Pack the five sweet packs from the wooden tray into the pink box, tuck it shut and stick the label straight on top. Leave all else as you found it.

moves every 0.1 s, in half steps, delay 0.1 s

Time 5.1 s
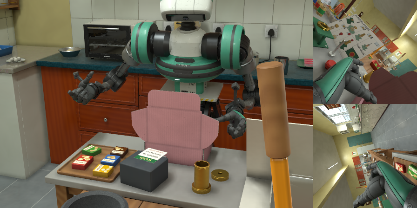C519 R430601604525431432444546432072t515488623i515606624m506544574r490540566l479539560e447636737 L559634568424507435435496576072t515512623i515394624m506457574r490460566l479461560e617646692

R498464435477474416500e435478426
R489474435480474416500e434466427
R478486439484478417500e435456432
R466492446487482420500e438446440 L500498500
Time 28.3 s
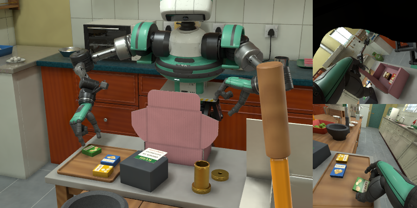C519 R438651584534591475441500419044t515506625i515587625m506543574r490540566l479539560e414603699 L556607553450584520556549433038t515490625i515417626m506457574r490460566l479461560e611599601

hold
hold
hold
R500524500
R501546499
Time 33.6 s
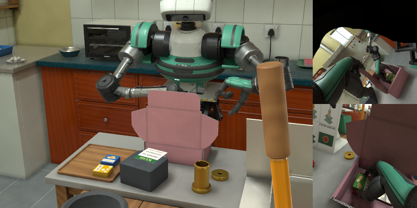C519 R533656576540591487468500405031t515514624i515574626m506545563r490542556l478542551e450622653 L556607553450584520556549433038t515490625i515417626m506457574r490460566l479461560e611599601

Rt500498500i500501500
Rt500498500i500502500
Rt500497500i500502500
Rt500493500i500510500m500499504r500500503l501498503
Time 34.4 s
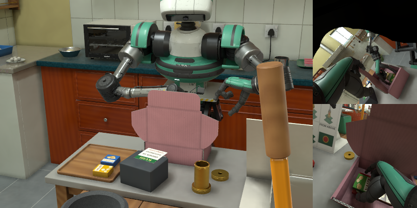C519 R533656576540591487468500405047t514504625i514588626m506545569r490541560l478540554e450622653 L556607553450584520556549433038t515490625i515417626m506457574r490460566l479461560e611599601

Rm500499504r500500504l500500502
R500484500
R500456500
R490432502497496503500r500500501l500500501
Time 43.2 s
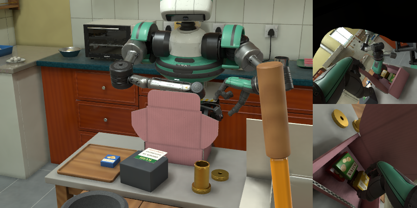C519 R515656583460591514468500405033t515514625i515580626m506545563r490543556l478542551e466603637 L556607553450584520556549433038t515490625i515417626m506457574r490460566l479461560e611599601

Rt501509499i500491499
Rt500503500i500497500
Rt500499500i500501500
Rt500499500
Rt500498500i500502500
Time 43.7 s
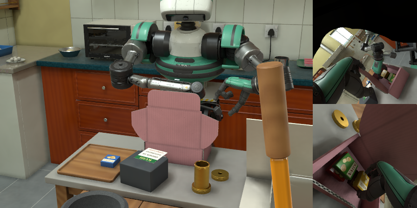C519 R515656583460591514468500405035t515513625i515581626m506545563r490543556l478542551e465603637 L556607553450584520556549433038t515490625i515417626m506457574r490460566l479461560e611599601

Rt500498500i500502500
Rt500494500i500506500m500500502r500499501l500499501
Rt500490500i500510500m500499506r501497503l501497503
Ri500508500m500498507r500498506l500499504
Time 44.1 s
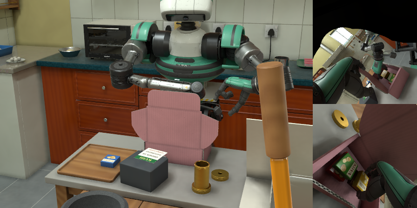C519 R515656583460591514468500405039t515510625i515584626m506545563r490542556l478542551e465603637 L556607553450584520556549433038t515490625i515417626m506457574r490460566l479461560e611599601

Rm500499507l500499503
Rm500500505r500500503l501500505
Rm500501504r500500502l501499504
R500494500r500500502l501500504
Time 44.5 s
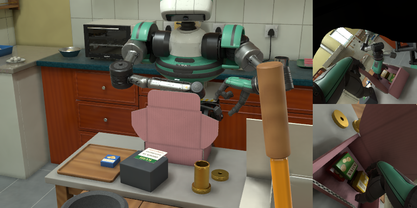C519 R515656583460591514468500405051t515502625i515592626m506543572r490540562l478539556e465603637 L556607553450584520556549433038t515490625i515417626m506457574r490460566l479461560e611599601

R500472500r500500502l500500502
R496446502r500500502
R482426505498500496500r500500502e472464498
R462422511497500492500e444442505
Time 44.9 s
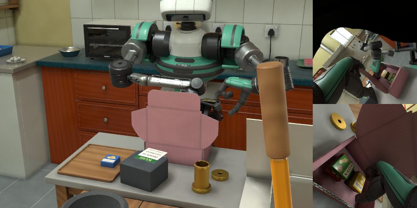C519 R514651583460591513468500405051t515501625i515592626m506544574r490540564l479539559e465601636 L556607553450584520556549433038t515490625i515417626m506457574r490460566l479461560e611599601

R433446522495502485500e409436524
R406474530494502478500e380460552
R392494534492502473500e370490578
R389500534492502473500e375506596
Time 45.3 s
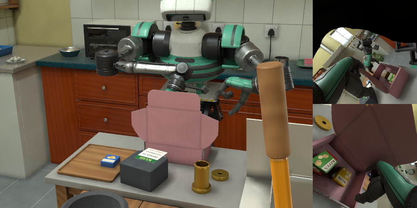C519 R500639588472596509467499405051t515501625i515592626m506544574r490540566l479539559e440591646 L556607553450584520556549433038t515490625i515417626m506457574r490460566l479461560e611599601

R392504531492500473500
R393506526492500473500
R390508521492502473500
R394506508492502471500
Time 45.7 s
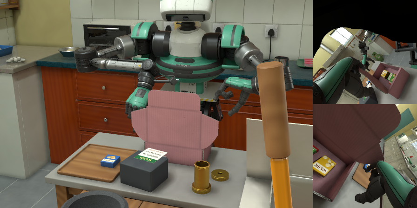C519 R481640593489599503467499405051t515501625i515592626m506544574r490540566l479539559e424592664 L556607553450584520556549433038t515490625i515417626m506457574r490460566l479461560e611599601

R414504472490502469500
R438502431489502471500
R461500407491502472500
R477500396491500472500
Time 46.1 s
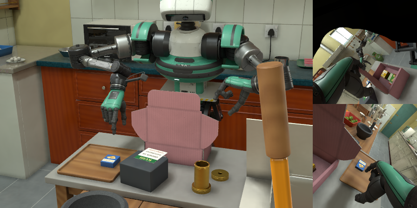C519 R463641588510599496466500406051t515501625i515592626m506544574r490540566l479539559e415593681 L556607553450584520556549433038t515490625i515417626m506457574r490460566l479461560e611599601

R482504396489500473500
R482514404489502476500e524514454
R488542434494502483500
R496562466
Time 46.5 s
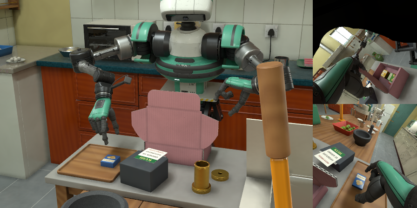C519 R459643565530595489466500406052t515501625i515592626m506544574r490540566l479539559e420597672 L556607553450584520556549433038t515490625i515417626m506457574r490460566l479461560e611599601

R502552489
R503522497
R503504500499500499500
hold
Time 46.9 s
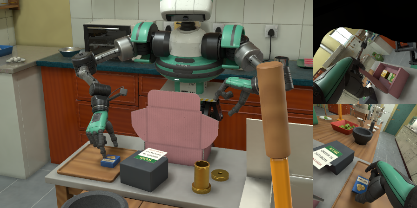C519 R458651562532594489466500406052t515501625i515592626m506544574r490540566l479539559e421600671 L556607553450584520556549433038t515490625i515417626m506457574r490460566l479461560e611599601

hold
hold
R500522500
R501544499
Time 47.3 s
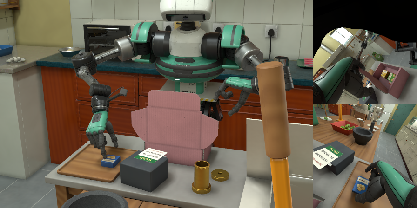C519 R459651562532594488466500406052t515501625i515592626m506544574r490540566l479539559e421600671 L556607553450584520556549433038t515490625i515417626m506457574r490460566l479461560e611599601

R503550500
R503534500
R499518501
hold
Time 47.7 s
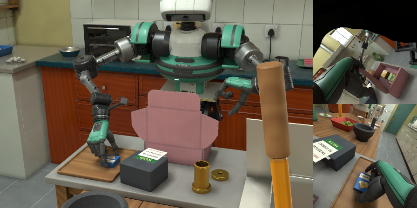C519 R459660562533594489466500406052t515501625i515592626m506544574r490540566l479539559e423604670 L556607553450584520556549433038t515490625i515417626m506457574r490460566l479461560e611599601

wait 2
Rt500504500i500495500
Rt500510500i500490500
Rt500510500i500489500
Rt500510500i500490500
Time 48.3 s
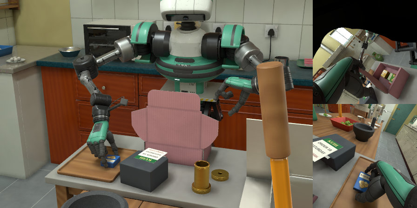C519 R459660562532594489466500406045t515505625i515587626m506544574r490540566l479539559e423604671 L556607553450584520556549433038t515490625i515417626m506457574r490460566l479461560e611599601

Rt500501500i500498500
Rt500505500i500495500m500500498r500500498l500500499
Rt500509499i501490499m500500497r500500497l501500497
Rt500510499m500500497
R500482500t501512499i501488499m500500497r500500497l501501497
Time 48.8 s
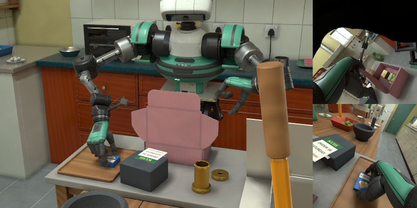C519 R459660562532594489466500406037t515511625i515581626m506544572r490540563l479539557e423604671 L556607553450584520556549433038t515490625i515417626m506457574r490460566l479461560e611599601

R500450500t501513499i501488499m500500497r500500497
R502424513m500500497l500500498e485466508
R505414535m500500497r500500497l500500498
R511428565
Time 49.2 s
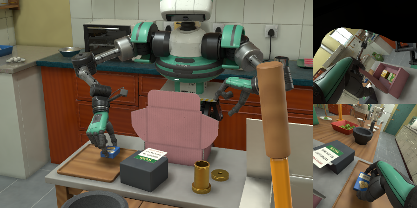C519 R459647565532594488466500406036t515511624i515581626m506544567r490540560l479540554e420598673 L556607553450584520556549433038t515490625i515417626m506457574r490460566l479461560e611599601

R515458593m500500497r500501497l500501498
R518484610
R520494617m500500497l500501498
R539494596500498500500
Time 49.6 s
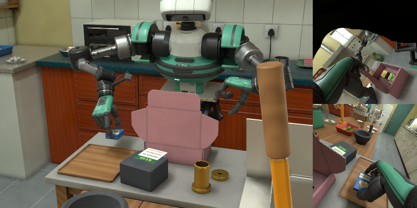C519 R462642583532594488466500406036t515511624i515581626m506544565r490541557l478541552e415596685 L556607553450584520556549433038t515490625i515417626m506457574r490460566l479461560e611599601

R570492565m500501498r500501499l500501499e496494516
R597492528e510508463
R610492496503498500500e523518423
R614494478r499502499e535524401
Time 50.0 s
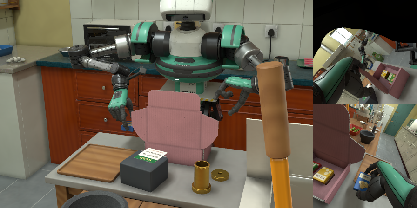C519 R478640594532594488466499406036t515511624i515581626m506545562r490542556l478542551e413595690 L556607553450584520556549433038t515490625i515417626m506457574r490460566l479461560e611599601

R614494469e546522395
R612496468e556522399
R612498468500498500500e566520403
R597518473e562524424
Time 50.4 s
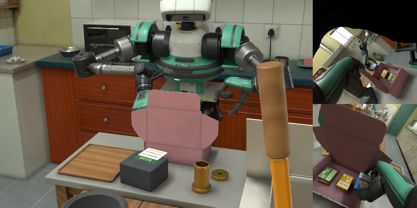C519 R501639588532594489467500406037t515511624i515581626m506545562r490543556l478542551e422600669 L556607553450584520556549433038t515490625i515417626m506457574r490460566l479461560e611599601

R570550478e549532453
R539564487e530532479
R515552498
R501528501
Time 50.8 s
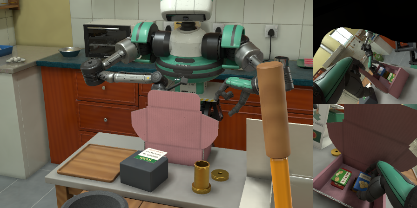C519 R514649583532594490468501405037t515511624i515581626m506545562r490543556l478542551e433605657 L556607553450584520556549433038t515490625i515417626m506457574r490460566l479461560e611599601

R499510501
hold
hold
hold
Rt500506500i500494500
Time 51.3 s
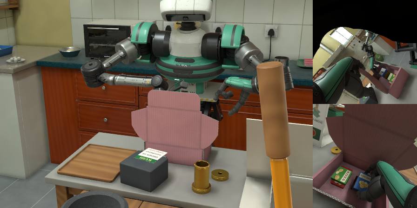C519 R514651583532594489468500405037t515511624i515581626m506545562r490543556l478542551e434607657 L556607553450584520556549433038t515490625i515417626m506457574r490460566l479461560e611599601

R500498500t499500500i500499500
Rt500499500i500501500
Rt500499500i500501500
Rt500498500i500502500
Rt500497500i500503500
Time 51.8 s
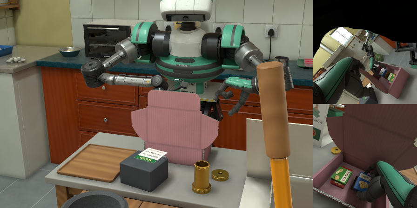C519 R514651583532594489468500405040t515509625i515583626m506545562r490543556l478542551e434607657 L556607553450584520556549433038t515490625i515417626m506457574r490460566l479461560e611599601

Rt500493500i500507500m500499504r500498504l501498502
Rt500495500m500498507r500499503l500499502
Rm500498508r500498507l501498505
Rm500500506l500500504
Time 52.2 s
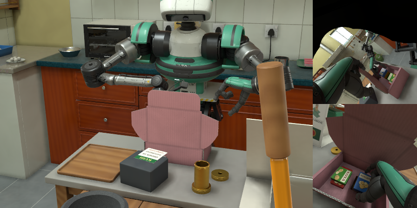C519 R514651583532594489468500405048t515504625i515589626m506544566r490542558l478541553e434607657 L556607553450584520556549433038t515490625i515417626m506457574r490460566l479461560e611599601

Rm500501505r500500504l500499502
Rr500500502l500500502
R500484500m500500502r500500502
R500456500 L497500500
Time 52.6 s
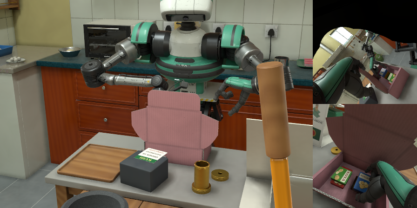C519 R514651583532594489468500405049t515503625i515590626m506544573r490541564l478540557e434607657 L556607553450584520556549433038t515490625i515417626m506457574r490460566l479461560e611599601

R495436506494492500500r500500502l501500502 L496500502
R484434515489480500500 L496502502
R475444524486472500500e453466541 L496502502
R473454529485468502500 L494500500
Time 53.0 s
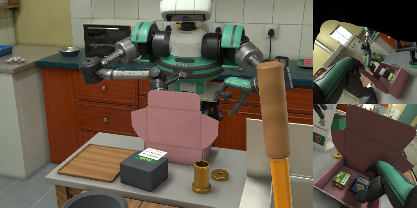C519 R513641585533594488474497404049t515503625i515590626m506544574r490541566l479540559e430603659 L555608553450584520556549433038t515490625i515417626m506457574r490460566l479461560e610600601

R473462529483466503500 L494500500
R473466526483466503500
R473468526485464502500 L497502500
R474468528486464500500 L496500502
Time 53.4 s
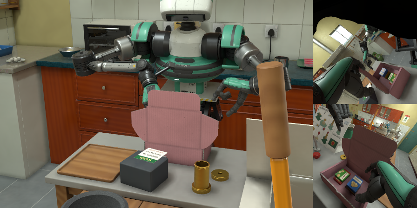C519 R507631591534593484500483401049t515503625i515590626m506544574r490541566l479540559e419597674 L554608553450584520556549433038t515490625i515417626m506457574r490460566l479461560e610600601

R473468526485466502500 L496500502
R473468526485466502500 L496500502
R474470522485466502500 L496502499
R477472516485466502500 L494502500
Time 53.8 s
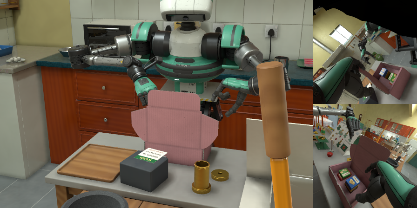C519 R502625596536592483522474406049t515503625i515590626m506544574r490541566l479540559e415593683 L554608553450584520556549433038t515490625i515417626m506457574r490460566l479461560e610600601

R476474511483466501500
R476476505483464501500 L497500500
R477478501485464502500 L497500500
R479480497485466502500 L494500500
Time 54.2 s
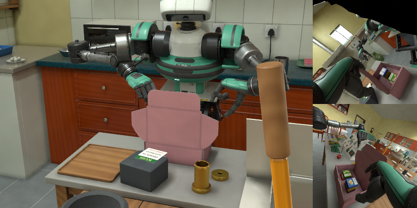C519 R497620599539590481544464418049t515503625i515590626m506544574r490541566l479540559e412590691 L553608553450584520556549433038t515490625i515417626m506457574r490460566l479461560e609600600

R480482492485466502500 L494502500
R481482488483464501500e502508489
R482484484483464501500 L497502500
R482486481482466502500 L497500500
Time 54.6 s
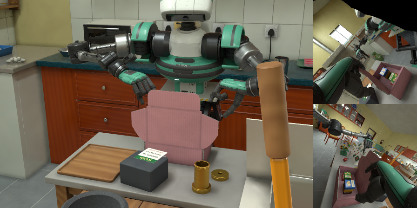C519 R492616597542589481563456436049t515503625i515590626m506544574r490541566l479540559e412591691 L552609553450584520556549433038t515490625i515417626m506457574r490460566l479461560e609600600

R485488478483466503500 L496500502
R484488474483466503500 L496500502
R485488469485464502500 L497502500
R485492467483464501500 L496502499
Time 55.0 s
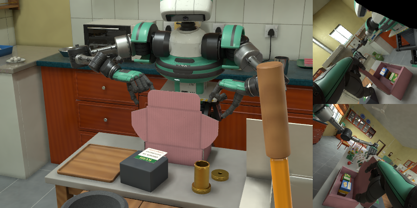C519 R488613591546587481578451462049t515503625i515590626m506544574r490541566l479540559e416596681 L551609553450584520556549433038t515490625i515417626m506457574r490460566l479461560e608601600

R485492464482466502500
R486492462483468503500 L496500502
R486492462483466503500 L496500502
R486494462485466502500
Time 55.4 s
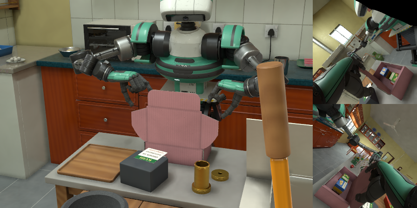C519 R486611585548586482585449485049t515503625i515590626m506544574r490541566l479540559e420598672 L550609553450584520556549433038t515490625i515417626m506457574r490460566l479461560e608601600

R486494462485466502500e542486435 L497500500
R487492464483468503500 L497500500
R491492472486476503500 L497500500
R495496485493486502500
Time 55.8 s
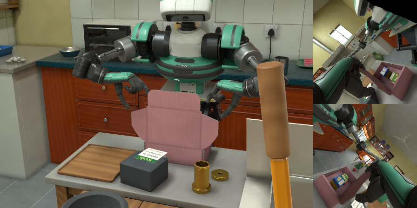C519 R483610577551584485586450513049t515503625i515590626m506544574r490541566l479540559e429596658 L549610553450584520556549433038t515490625i515417626m506457574r490460566l479461560e608601600

L499500501
hold
hold
hold
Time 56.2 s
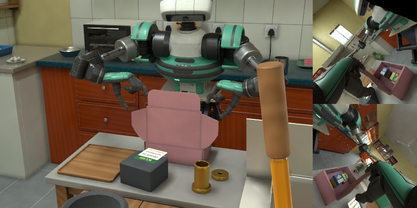C519 R482609575552584485585451520049t515503625i515590626m506544574r490541566l479540559e432595654 L549610553450584520556549433038t515490625i515417626m506457574r490460566l479461560e607601600

R515528498500504500500t500502500i500499500 L480524506500498500500
R531554493500508500500t500504500i500496500 L462548511500494500500
R531556493500518500500 L459552511500484500500
R523534496500528500500t500504500i500496500 L469536510500474500500e541534527
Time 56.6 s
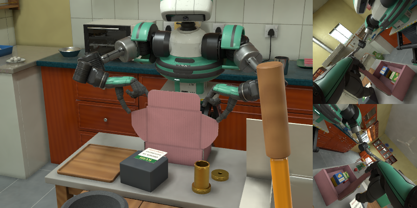C519 R486616574551584483586451516045t515505625i515587626m506544574r490541566l479540559e431599656 L544616554450584518558549435038t515490625i515417626m506457574r490460566l479461560e609607602

R514516502500536500500t500504500i500497500 L483518509500466500500
R512504505500538500500t500499500i500501500 L493506510499462501500
R509500508497540500500t500504500i500496500r500500499e461498557 L496502513497460500500m500499501
R506500511496540502500t501509500i500491500m500500497r500500497l500500498 L498500514496460502500
